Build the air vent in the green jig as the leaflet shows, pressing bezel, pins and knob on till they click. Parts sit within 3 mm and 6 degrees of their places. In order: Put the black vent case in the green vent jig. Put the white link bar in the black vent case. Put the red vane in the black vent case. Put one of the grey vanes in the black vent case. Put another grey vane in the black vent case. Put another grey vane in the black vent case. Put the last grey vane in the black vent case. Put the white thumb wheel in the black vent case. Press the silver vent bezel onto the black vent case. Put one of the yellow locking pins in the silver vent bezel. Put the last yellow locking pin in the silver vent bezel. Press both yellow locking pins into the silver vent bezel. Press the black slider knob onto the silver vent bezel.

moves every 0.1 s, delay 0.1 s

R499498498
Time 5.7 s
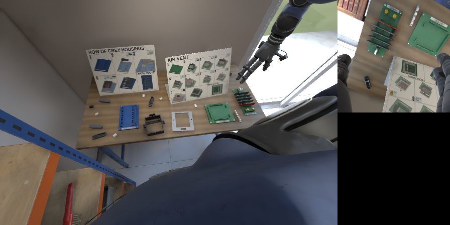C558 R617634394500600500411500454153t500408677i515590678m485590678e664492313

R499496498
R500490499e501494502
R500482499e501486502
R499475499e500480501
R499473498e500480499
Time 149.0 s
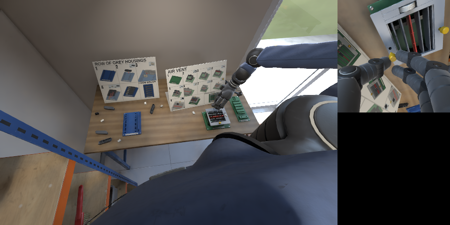C558 R579694383470595491473483405004t500484677i515512679m485507677e672555326

hold
hold
R499498499
hold
R499499499499500500500
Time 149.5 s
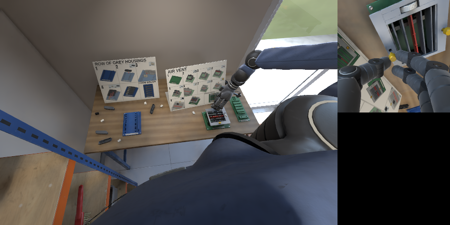C558 R579696384470595492473483405004t500484677i515512679m485507677e672556327

R500500499499500499500
R500501500498500498500
R499501499
R499501499498500499500
R500501499498500499500
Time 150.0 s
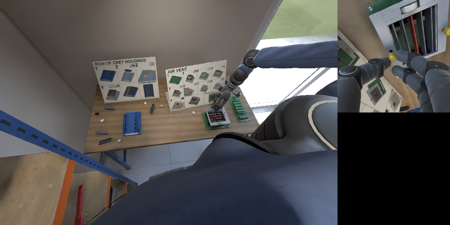C558 R579697384471595488473480406004t500484677i515512679m485507677e670556330

R499501499
R499501499
R498500499
R498500499
R499501499
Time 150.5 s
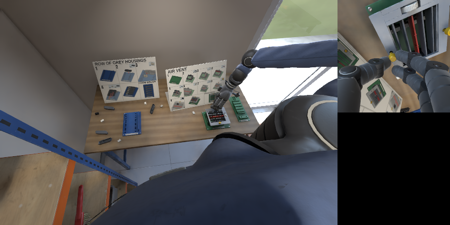C558 R579698384472595487473479406004t500484677i515512679m485507677e669556332

R499501499
R499502498
R500502498
R500502499
R500502499
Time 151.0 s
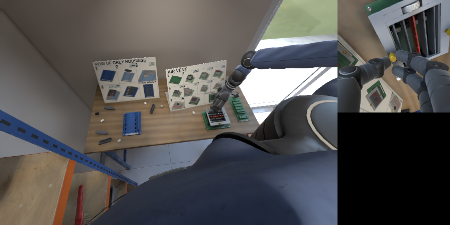C558 R579700384472595487473479406003t500484676i515512679m485507677e669556332

hold
hold
hold
R499495498
R499491498
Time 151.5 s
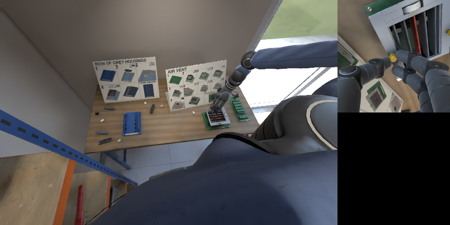C558 R579699384472595487473479406003t500484676i515513679m485507677e669556332

R499488499t500503499i500492497
R500488499
R500492498
hold
hold
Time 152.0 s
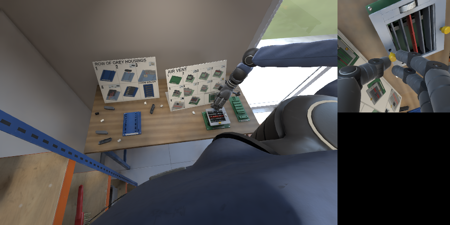C558 R579696384472595487473479406003t500484677i515512679m485507677e670556330

hold
R500500499
R500502499
R500503499
R500502499
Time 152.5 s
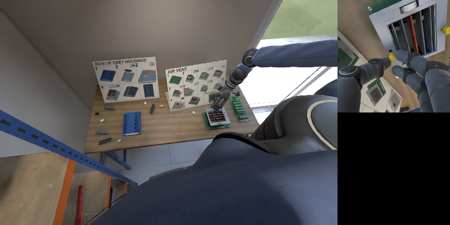C558 R579697384472595487473479406003t500484677i515512679m485507677e669556331

R499501499
R498501499
R498501499
hold
R499501498
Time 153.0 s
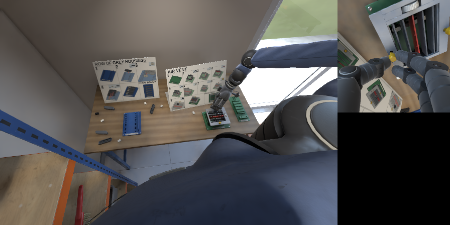C558 R579698384472595487473479406003t500484677i515512679m485507677e669556332

R499501498
R500502499
R500502499
R500502498
hold
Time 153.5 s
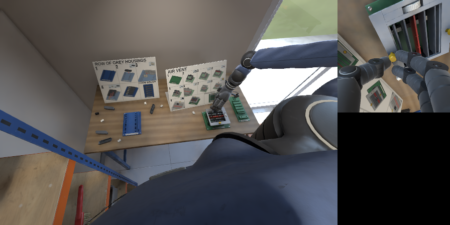C558 R579700384472595487473479406003t500484677i515512678m485507677e668556333

R500501498
hold
hold
hold
R500496498
R500491498
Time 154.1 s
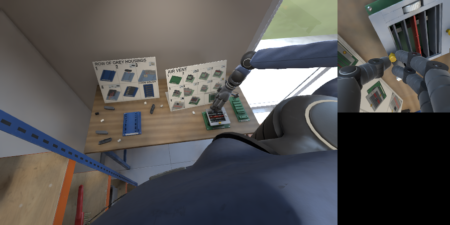C558 R579700384472595487473479406003t500484677i515512678m485507677e669556332

R499489498
R499489499
R499492499
hold
hold
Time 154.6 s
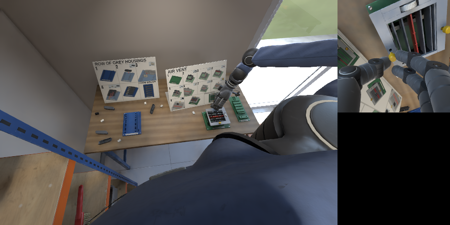C558 R579696384472595488473480406004t500484677i515512678m485507677e670556331

hold
R500500498
R501502498
R501502499
R501502499
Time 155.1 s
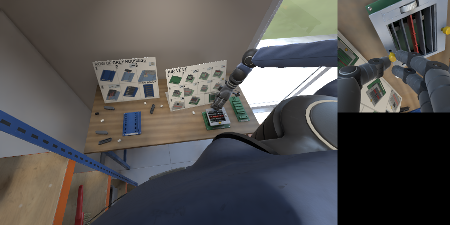C558 R579697384472595487473479406004t500484677i515512678m485507677e669556331

R500502498
R498501498
R498500499
R498500499
R499501498
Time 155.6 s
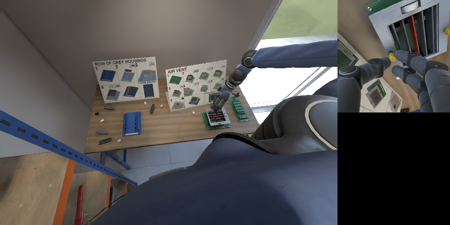C558 R579698384472595487473479406004t500484677i515512678m485507677e669556332

R499501498
R500502499
R500502499
R500502499
hold
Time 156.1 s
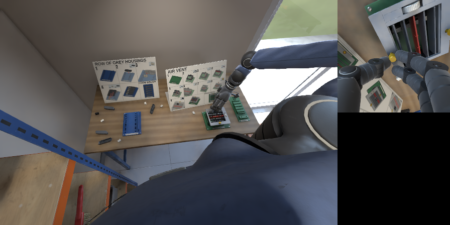C558 R579700384472595487473479406003t500484677i515512678m485507677e668556333

hold
R499500498
hold
hold
Rt500503499i500495498
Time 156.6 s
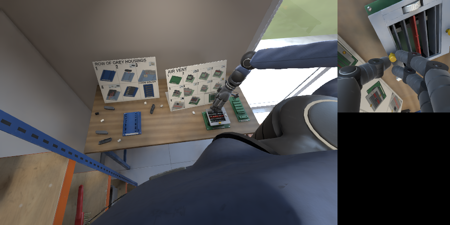C558 R579700384472595487473479406003t500484676i515512678m485507677e668556333

Rt500501500i500498500
Rt500499500i500501500m500501500
Rt500497500i500502500m500503500
Rt500496500i500503500m500504500
Rt500496500i500504500m500505500
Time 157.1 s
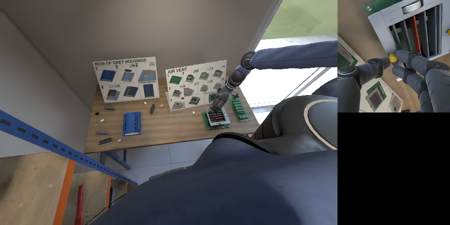C558 R579700384472595487473479406008t500481677i515514679m485509677e668556333

hold
Rt500501500i500503500m500506501
Ri500502499m500505501
R500494499m500505501
R500490499
